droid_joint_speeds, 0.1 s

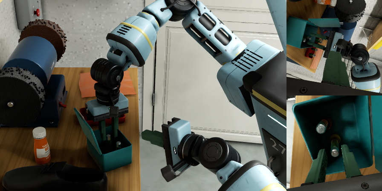R joints -8 143 11 101 -47 57 -72, 488 -383 67, 0 0 -100, 100 3 0, 27. L joints 112 19 -83 110 -136 28 -42, 475 -163 200, 33 -92 -21, 8 -20 98, 0. Torso joints 428. Camera 854 516 758, -41 -76 -50, -89 46 2

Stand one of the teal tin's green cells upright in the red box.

[-0.10, -0.10, 0.09, 0.02, -0.17, -0.01, 0.11, 0.75, 0.02, 0.00, 0.00, 0.00, 0.01, 0.00, 0.00, 1.00, -0.005]
